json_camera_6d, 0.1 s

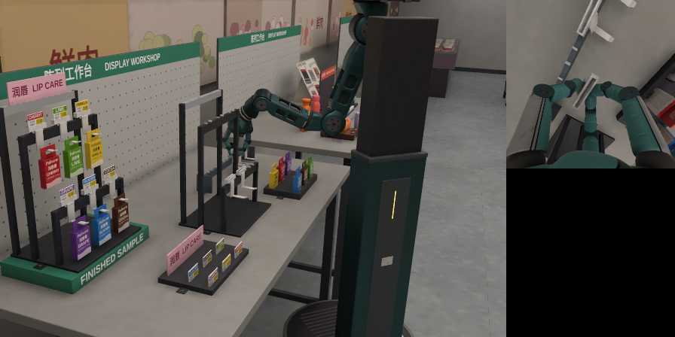R -60 -58 2015, -12 89 45, 93 26 -27, 10, tips 0 -24 153, 7 4 147, -7 4 147. Base. Camera 700, 3 -95 -32
{"arm": {"position": [-0.060, -0.058, 2.015], "rotation": [0.359, -0.382, 0.852, 0.925, 0.265, -0.271], "gripper": 0.010, "thumb": [0.000, -0.024, 0.153], "index": [0.007, 0.004, 0.147], "middle": [-0.007, 0.004, 0.147]}, "base": [0.000, 0.000, 0.000]}

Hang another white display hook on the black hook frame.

{"arm": {"position": [-0.033, -0.059, 1.969], "rotation": [0.357, -0.387, 0.850, 0.929, 0.242, -0.280], "gripper": 0.000, "thumb": [0.000, -0.005, 0.145], "index": [0.001, 0.000, 0.142], "middle": [0.001, 0.000, 0.143]}, "base": [0.000, 0.000, 0.000]}
